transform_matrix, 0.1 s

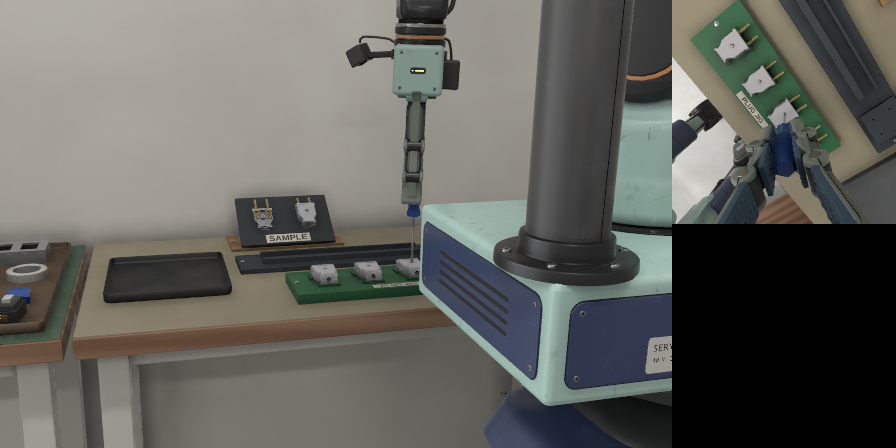R 420 53 985, 2 1 -100, 93 -36 1, 16. Base. Camera -486 393 1179, 94 -24 -25, -25 -97 1
matrix: 0.360 0.933 0.018 0.420 0.933 -0.361 0.014 0.053 0.019 0.011 -1.000 0.985; gripper: 0.016
base: 0.000 0.000 0.000

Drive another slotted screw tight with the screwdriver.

matrix: 0.677 0.736 0.020 0.421 0.736 -0.677 -0.002 0.053 0.012 0.016 -1.000 0.984; gripper: 0.000
